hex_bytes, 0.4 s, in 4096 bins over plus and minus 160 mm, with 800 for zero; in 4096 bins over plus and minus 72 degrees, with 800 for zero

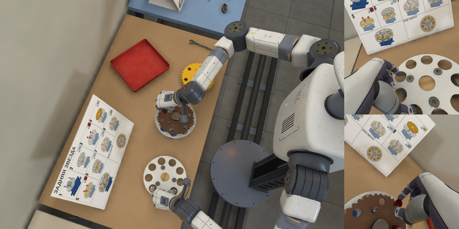R 10 1165 448, 0 100 0, -99 0 15, 5, tips 15 33 124, 16 61 125, 7 44 67, -10 41 59, -22 40 54. L 7 1266 113, 5 94 33, 99 0 -13, 48, tips 15 -3 125, 15 -90 126, 6 -43 74, -10 -40 66, -22 -39 60. Base. Camera 1321, 3 94 35, 100 -4 0

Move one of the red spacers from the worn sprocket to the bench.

481AA48187F3800770FFF8008008008008008008008008008008008008008008008008008008008008007ED800800800800800800800800800800800800800800800800800800
